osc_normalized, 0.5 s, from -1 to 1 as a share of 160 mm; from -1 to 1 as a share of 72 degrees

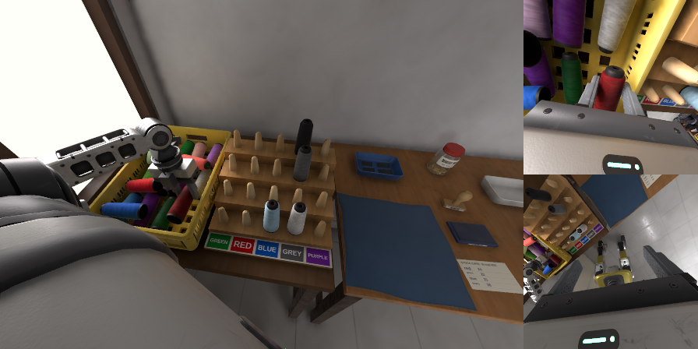R 396 -73 571, 0 0 -100, 0 -100 0, 110. L 281 426 99, 0 -13 -99, 42 -90 12, 40. Base. Head 34 48. Camera 105 44 585, 56 37 -74, 56 -83 0

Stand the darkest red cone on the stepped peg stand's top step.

[0.000, 0.000, 0.000, 0.000, 0.000, 0.000, -1.00, 0.508, -0.142, 0.549, 0.141, -0.147, 0.077, 0.44, 0.000, 0.000, 0.000, 0.000, 0.000]
